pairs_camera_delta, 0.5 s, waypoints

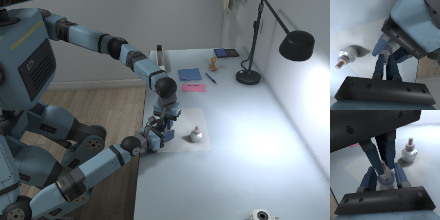R 8 86 1030, 78 -28 57, 63 46 -63, 44. L 11 57 1012, 4 79 61, -91 -22 35, 11. Camera 739, -4 -79 -61

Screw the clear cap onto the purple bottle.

R: position x=+0 y=+1 z=+1 rotation rx=-0.2 ry=+0.0 rz=+0.0 grip=-8 | L: position x=+0 y=+1 z=+1 grip=+15
